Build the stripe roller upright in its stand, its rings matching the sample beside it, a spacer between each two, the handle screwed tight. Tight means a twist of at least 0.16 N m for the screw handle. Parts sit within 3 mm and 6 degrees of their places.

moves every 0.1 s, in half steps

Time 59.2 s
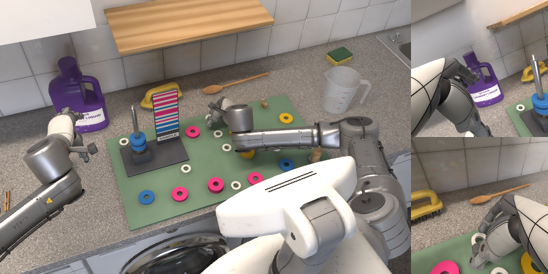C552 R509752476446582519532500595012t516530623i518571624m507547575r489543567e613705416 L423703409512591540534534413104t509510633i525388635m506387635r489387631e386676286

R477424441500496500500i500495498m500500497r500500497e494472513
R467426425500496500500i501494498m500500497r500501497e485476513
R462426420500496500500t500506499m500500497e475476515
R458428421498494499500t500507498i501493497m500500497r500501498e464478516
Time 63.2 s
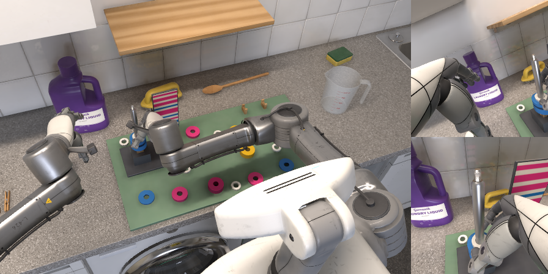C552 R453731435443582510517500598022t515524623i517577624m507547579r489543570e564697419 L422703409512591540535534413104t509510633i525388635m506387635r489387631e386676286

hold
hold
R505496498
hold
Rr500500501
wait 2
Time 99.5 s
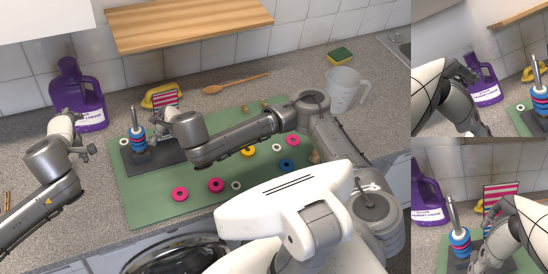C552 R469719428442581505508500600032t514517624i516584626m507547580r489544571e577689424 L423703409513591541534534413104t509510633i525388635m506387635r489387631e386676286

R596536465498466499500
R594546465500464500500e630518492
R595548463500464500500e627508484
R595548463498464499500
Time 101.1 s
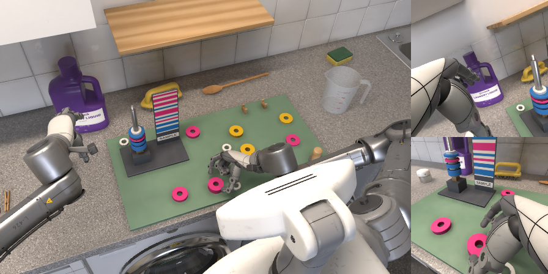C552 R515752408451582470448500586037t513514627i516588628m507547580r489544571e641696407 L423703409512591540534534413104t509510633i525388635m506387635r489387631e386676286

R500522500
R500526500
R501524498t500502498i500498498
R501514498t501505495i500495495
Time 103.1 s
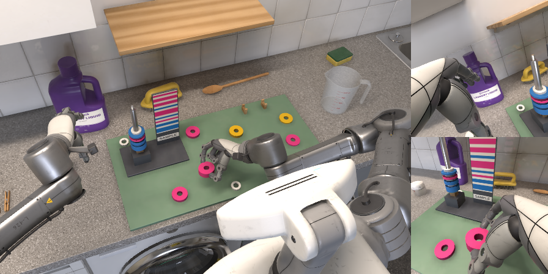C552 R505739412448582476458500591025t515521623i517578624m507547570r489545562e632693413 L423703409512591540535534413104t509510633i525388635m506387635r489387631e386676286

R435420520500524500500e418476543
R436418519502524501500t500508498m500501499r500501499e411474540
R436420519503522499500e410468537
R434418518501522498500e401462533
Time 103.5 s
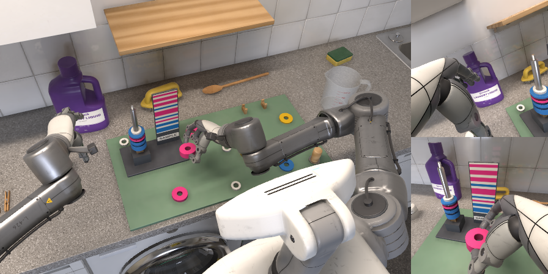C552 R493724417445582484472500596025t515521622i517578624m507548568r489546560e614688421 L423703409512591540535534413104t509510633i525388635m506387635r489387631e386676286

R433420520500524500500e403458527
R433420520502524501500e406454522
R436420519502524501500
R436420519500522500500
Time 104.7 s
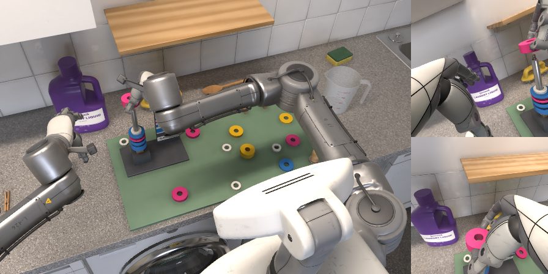C552 R453692435444582509517500599025t515522622i517578624m507548568r489546560e563667424 L422703409512591540535534413104t509510633i525388635m506387635r489387631e386676286

hold
hold
hold
hold
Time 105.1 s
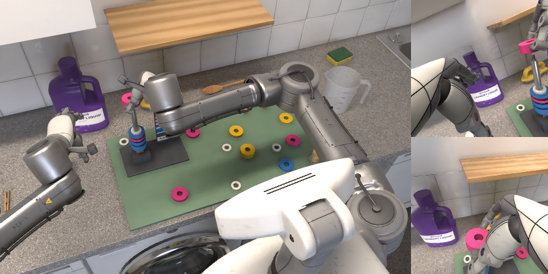C552 R453692435443582510517500599025t515522622i517578624m507548568r489546560e563667424 L422703409512591541535534413104t509510633i525388635m506387635r489387631e386676286

R503500499
R503500499
hold
hold
R504512497505500503500
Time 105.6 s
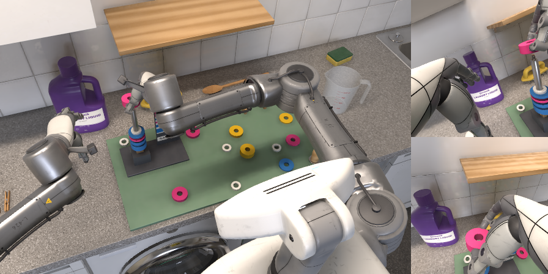C552 R453693435443582510517500599025t515522622i517578624m507548568r489546560e563667424 L422703409512591540535534413104t509510633i525388635m506387635r489387631e386676286

R504528495510500502500
R504544497
R503554499e503534499
R503576499501500503500e501542498
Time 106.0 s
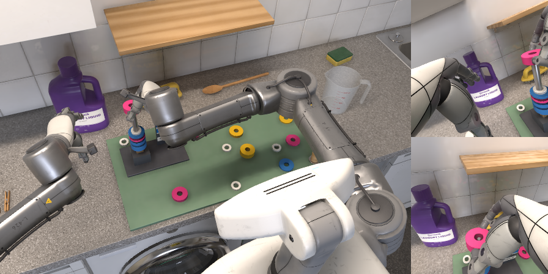C552 R453700435442580514517496598025t515522622i517578624m507548568r489546560e563673424 L422703409512591540535534413104t509510633i525388635m506387635r489387631e386676286

R505600498t500505500i501493498e506560496
R503590499t500502500i500497500e501556494
R504568500t500501500i500499500
R504536497500500500500t500501500i500500499
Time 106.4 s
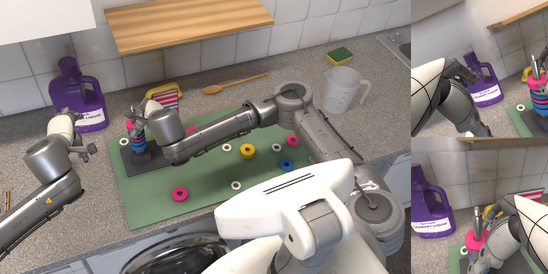C552 R453718435442580514517496598028t515519622i517579624m507548568r489546560e564683423 L422703409512591540535534413104t509510633i525388635m506387635r489387631e386676286

R504512495i500500499
R504500497t500500499i500500499
Rt500498501i500502500
Rt499494505i500507504m500499503r500499503
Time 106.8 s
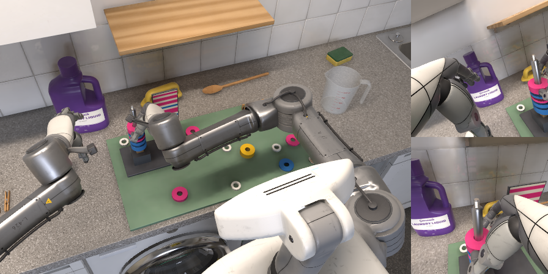C552 R453721435442580514517495598030t514518622i516581624m507548568r489546560e564685422 L422703409512591541535534413104t509510633i525388635m506387635r489387631e386676286

Rt498489507i500509506m500500506r500499506
Rt499497503i500505504m500500506r500499506
Rt500501500i500500501m500500507r500499506
R503496499m500499506r500499505
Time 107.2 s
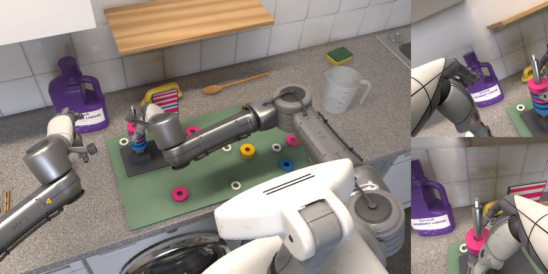C552 R453721435442580514517496598041t513512628i516589629m507548574r489545566e564685422 L422703409512591540535534413104t509510633i525388635m506387635r489387631e386676286

R503494499r500499504
Rm500500502r500499502
R505498498
Rm500500501
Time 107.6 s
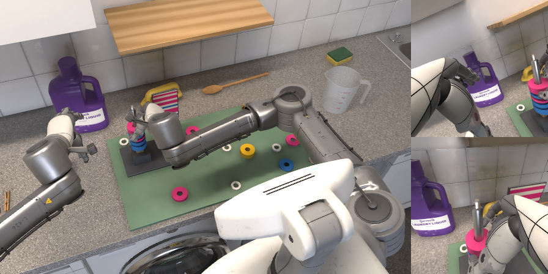C552 R453721435442580514517496598037t513514627i516588629m507547580r489544571e564684422 L422703409512591540535534413104t509510633i525388635m506387635r489387631e386676286

hold
R514488493
R534472485
R560468475500494500500t501504497i500496497e549480514
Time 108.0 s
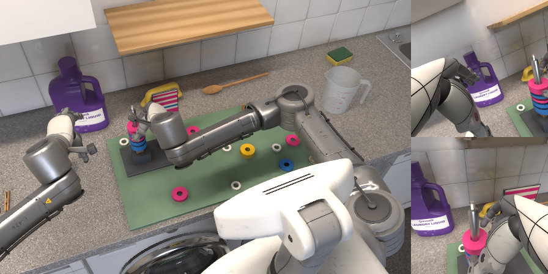C552 R456718433442580514517495598038t513513627i516588629m507547580r489543571e566684423 L422703409513591540535534413104t509510633i525388635m506387635r489387631e386676286

R587480470498484499500t501507495i500493495
R601502468498476499500t502509496i500496496
R605526470498468499500t500501498i500496498
R603542473498464499500t500499499i500497499e637514496
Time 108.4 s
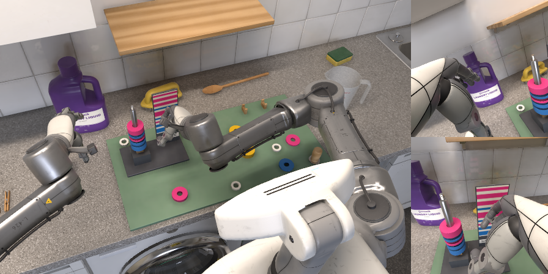C552 R475718427441581504501496600027t515521623i516582624m507547580r489543571e588684426 L423703409513591541534534413104t509510633i525388635m506387635r489387631e386676286

R601548472497462496500e643506487
R602548471497462496500t500502500i500498500e639502477
R602546471496462498500t501504500e640500466
R603548473496462498500t501504500i500499500e635494457
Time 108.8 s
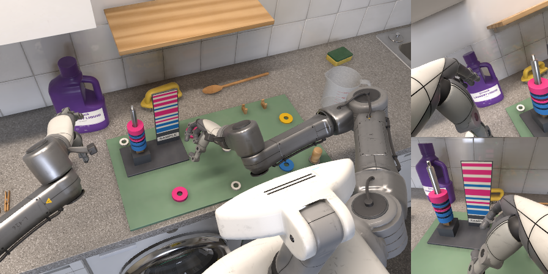C552 R495728420444582488475497597025t515521622i517578624m507547580r489543571e617685421 L422703409513591541534534413104t509510633i525388635m506387635r489387631e386676286

R603548473496462498500t500502500i501496499m500500499e627482451
R601548472498462499500i500499500m499500500e613476447
R601548472498462499500t500501500m499500500
R597552473496462498500m500500501
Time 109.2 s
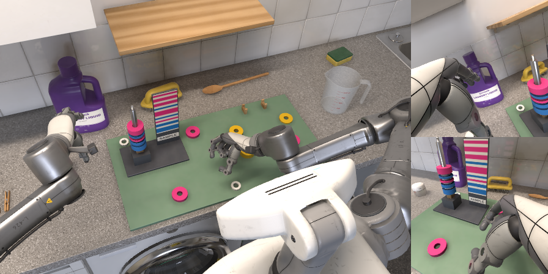C552 R517738414450582473450498586022t515523622i517577624m506547580r489543571e642680410 L423703409513591541534534413104t509510633i525388635m506387635r489387631e386676286

R590562474496466498500i500501500m501500500
R568566481496474498500
R538564489498486499500
R515548496
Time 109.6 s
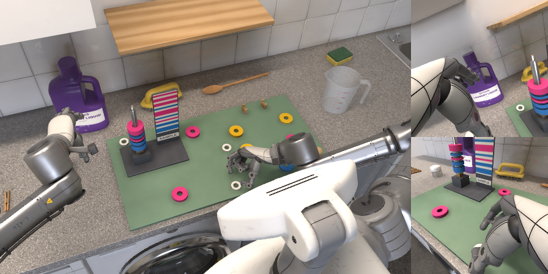C552 R530750410456582463435500576022t515524622i517578624m507547580r489543571e652680402 L423703409512591541534534413104t509510633i525388635m506387635r489387631e386676286

hold
R501504498
hold
hold
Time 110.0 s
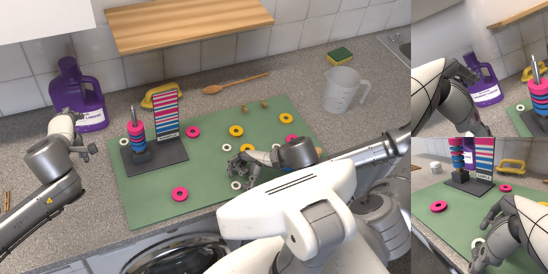C552 R531754410457582463435500576022t515524622i517578624m507547580r489543571e652682402 L423703409512591540534534413104t509510633i525388635m506387635r489387631e386676286

hold
hold
R499500497500498500500
R499500497
hold
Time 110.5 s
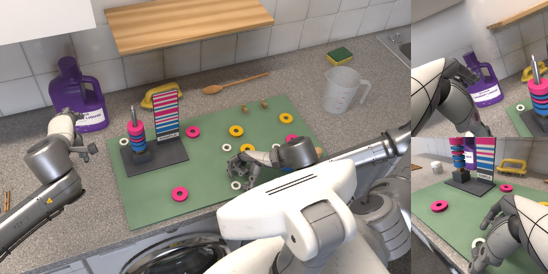C552 R531755409457582462434500575022t515524622i517578624m507547580r489543571e651682402 L423703409512591540534534413104t509510633i525388635m506387635r489387631e386676286

hold
R501516498
R501530498t500501500i500498500
R501524498t501505500i501495500
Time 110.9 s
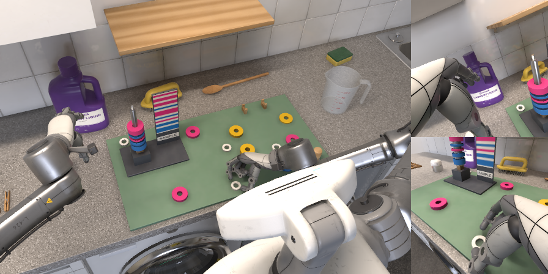C552 R531757409457582462434500575022t515524622i517578624m507547580r489543571e651685402 L423703409512591540534534413104t509510633i525388635m506387635r489387631e386676286

R501510498
R501502498t501505500i501495500
Rt501504500i500495500
Rt501504500i500495500
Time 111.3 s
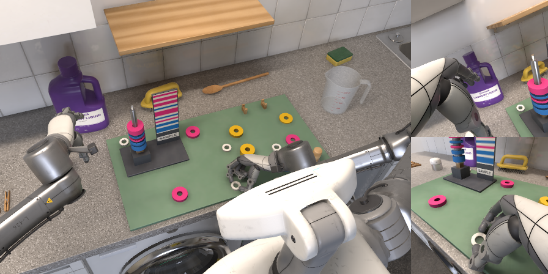C552 R531759409457582462434500575014t516529622i518572624m507547580r489543571e651687402 L423703409512591540534534413104t509510633i525388635m506387635r489387631e386676286

Rt500501500i500499500
Rt500503499i500497498m500500499
Rt500505499i501495498m500500497r500500497
R501494498m500500496
R496472498499502502500t500506498i501494498r500500497
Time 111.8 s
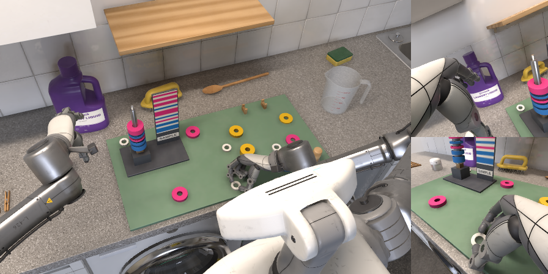C552 R531759410457582462434500575013t516530623i518570624m507547577r489543568e651686402 L423703409512591540535534413104t509510633i525388635m506387635r489387631e386676286

R488444501499504502500t500504499i500496499m500500497r500500497e492464512
R466426506500512500500t500504499m500500497r500500497e477462525
R443420513501520498500m500500497r500501497e459476536
R424420515500524500500t500505498i501495498m500500497e444488544
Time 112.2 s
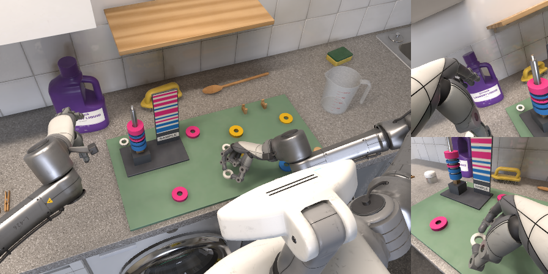C552 R524746411454582466441500580012t516530622i518570624m507547573r489544565e647680406 L423703409512591540535534413104t509510633i525388635m506387635r489387631e386676286

R419422517500528500500t500506498r500501498e428490550
R416424518500528500500t500507498i501494497m500501497r500501498
R416422518502528501500t500507498i501493497r500501497
R417422516503528499500t500508498i501492497m500501498
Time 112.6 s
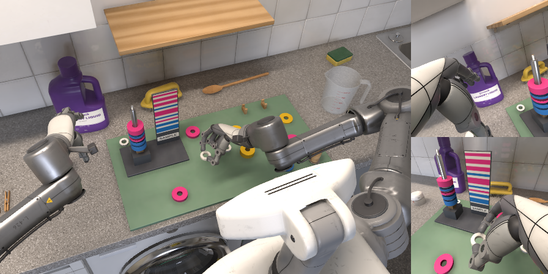C552 R504727417447582477460500592013t516530622i518570624m507548570r489545562e631678416 L423703409512591540535534413104t509510633i525388635m506387635r489387631e386676286

R419422517503528499500t500508498m500501498r500501498
R416422518500530500500t500508498e391464539
R417424516500530500500t500508498
R416424518503528499500
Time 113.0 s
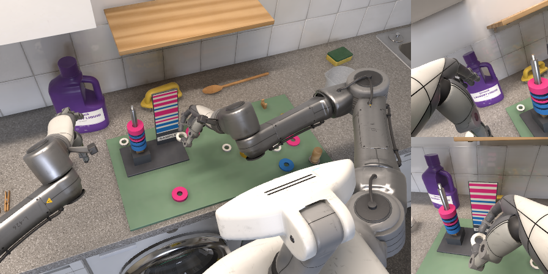C552 R486712422444582488480501598013t516530622i518570624m507549568r489546560e609671424 L422703409512591540535534413104t509510633i525388635m506387635r489387631e386676286

R416422518503528499500
R417422516502528501500t500508498e384452507
R416426518502528501500t500508498e385450499
R414442528502530501500t500508498e383464491
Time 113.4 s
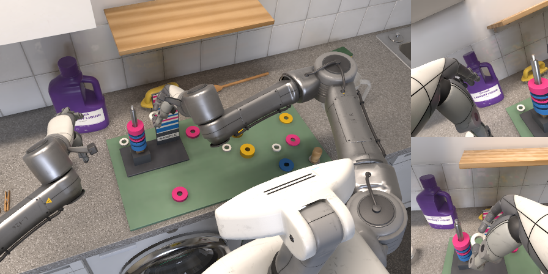C552 R470698426443582498498500600013t516530622i518570624m507549568r489546560e585661427 L422703409512591540535534413104t509510633i525388635m506387635r489387631e386676286

R412460536500530500500t500508498e382480484
R425482538500526500500t500508498e402490483
R445502532502518501500t500508498
R475506519502510501500t500508497
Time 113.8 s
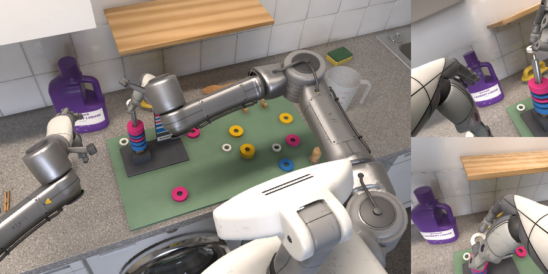C552 R453694434444582509516501599013t516530623i518570624m507549568r489546560e565658424 L422704409512591540535534413104t509510633i525388635m506387635r489387631e386676286

R497502507t500508497
Rt500507498i501493498
R504500500t500504499i501496499
R503502499502500501500t500503499m500499502r500500502
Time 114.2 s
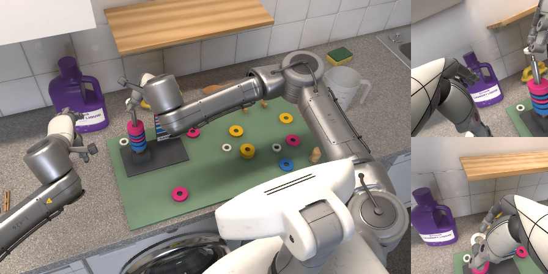C552 R453694435444582510517500598013t516530622i518570624m507549568r489546560e564659423 L423703409512591541534534413104t509510633i525388635m506387635r489387631e386676286

R501514498t500503499m500499503r500499502
R504526497501500503500t499503499r500499503
R505536498t499504499m500500502
R505546498
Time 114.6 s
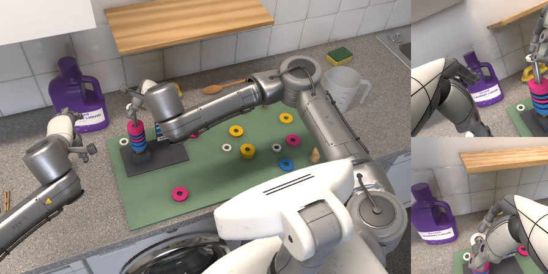C552 R453700435443581510517500598013t516530622i518570624m507548571r489545563e564662424 L422703409512591540535534413104t509510633i525388635m506387635r489387631e386676286

R504560497e497532501
R504572497t500503499i500497499
R501564498t500501500i500499500
R503548499t500499500i500501500
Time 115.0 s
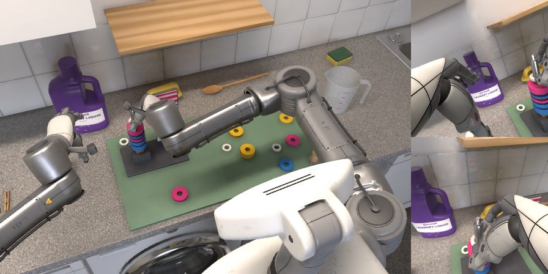C552 R452714435443581510517500598013t516530622i518570624m507548572r489545564e563670424 L422703409512591540535534413104t509510633i525388635m506387635r489387631e386676286

R504524500
R505508498500500500500t500498500i500502500
R504500497t499497500i499504500m500500502r500499501
Rt499495500i499507500
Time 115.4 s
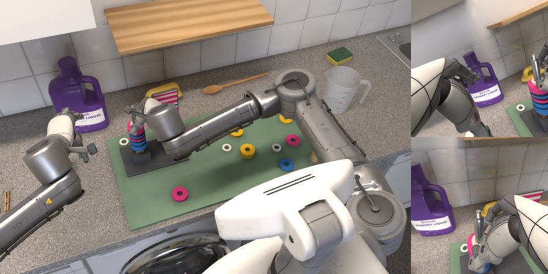C552 R453716435443582510517500598016t516527622i518572624m507548573r489545564e564673424 L422703409512591541535534413104t509510633i525388635m506387635r489387631e386676286

Rt499495500i498508500m500499504r500499504
Rt500497500i499508500m500499505r500499505
Rm500500505r500499505
Ri500501500r500500503
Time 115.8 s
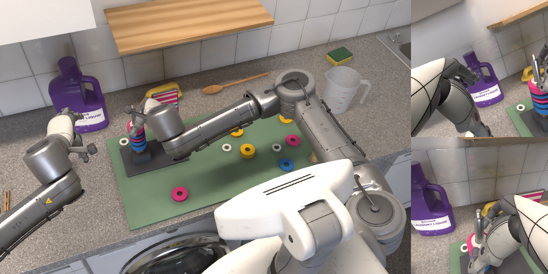C552 R453716435443582510517500598024t515524622i517581623m507547578r489543570e563673424 L422703409512591540535534413104t509510633i525388635m506387635r489387631e386676286

Ri500497500m500500502r500500502
hold
hold
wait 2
Li499500500m500502500
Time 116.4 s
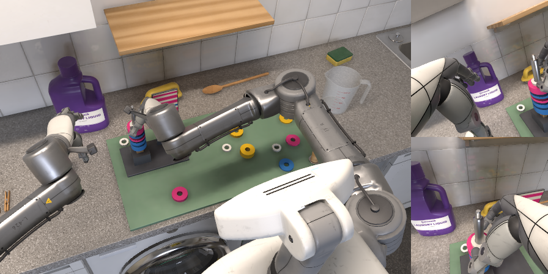C552 R453716435443582510517500598022t515524622i517578623m507547580r489543571e563673424 L422703409512591540535534413104t509510633i525388635m506387635r489387631e386676286

Li497500500m499521498r499511501
Li494500500m499547484r499545493
Li493500500m500558458r500563468
Lm501540454r501553444
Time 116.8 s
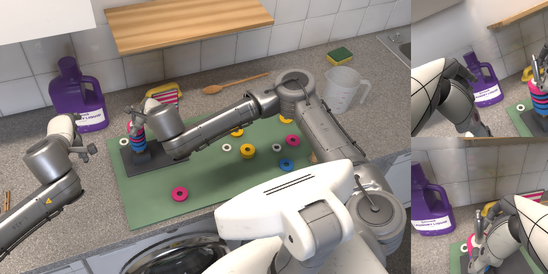C552 R453716435443582510517500598022t515524622i517578623m507547580r489543571e563673424 L422703409512591540535534413077t509510633i518388634m505445605r487445611e386676286

Lm501516468r502523451
Lm501504488r501504474
Lm500501493r500500492
Lt500498501i499501500r500500497
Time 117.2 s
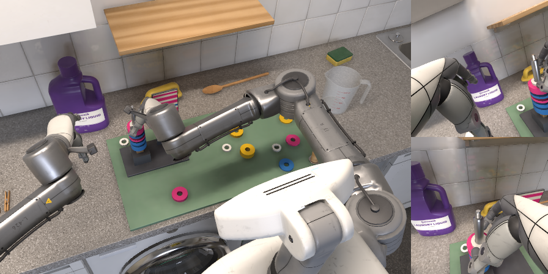C552 R453716435443582510517500598022t515524622i517578623m507547580r489543571e563673424 L422703409512591540535534413073t509510633i517389635m507453582r489457572e386676286

R516486494 L521504499500502500500t501494501i500504501
R536468488 L545512499499504497500t502491501i500507501
R565454489500496500500 L572522501495506496500t502490500i500507499
R586446496500488500500e591460518 L594530502494506493500i500504499
